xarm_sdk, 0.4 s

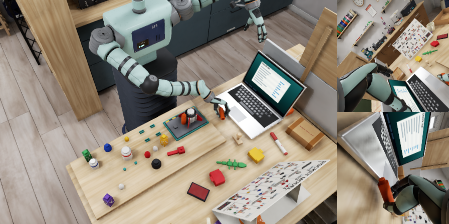R 507 171 34, 54 -13 -83, 50 84 19, 18, tips 13 23 104, 18 54 106, 3 53 105. L 438 340 440, 0 0 -100, -100 0 0, 81, tips 13 10 103, 18 -89 104, 3 -90 105. Base. Camera 1097 -550 1254, -51 32 -80, 56 83 -2
right.set_servo_cartesian([506.8, 170.7, 34.4, 166.8, 31.5, 142.2])
right.set_gripper_position(190)
right.move_thumb(12.7, 23.0, 104.2)
right.move_index(18.2, 53.7, 105.7)
right.move_middle(2.9, 53.3, 105.0)
left.set_servo_cartesian([437.6, 340.3, 439.7, 179.8, 0.0, -90.0])
left.set_gripper_position(850)
left.move_thumb(12.7, 10.3, 103.3)
left.move_index(17.8, -89.0, 104.3)
left.move_middle(3.4, -89.5, 105.2)
base.move(0.0, 0.0, 0.0)

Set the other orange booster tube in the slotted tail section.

right.set_servo_cartesian([506.9, 166.8, 51.7, 166.9, 31.5, 142.3])
right.set_gripper_position(37)
right.move_thumb(14.0, 35.6, 100.8)
right.move_index(17.2, 43.5, 102.4)
right.move_middle(3.1, 50.5, 103.9)
left.set_servo_cartesian([437.5, 340.1, 439.7, 179.8, 0.1, -90.0])
base.move(0.0, -0.1, 0.0)
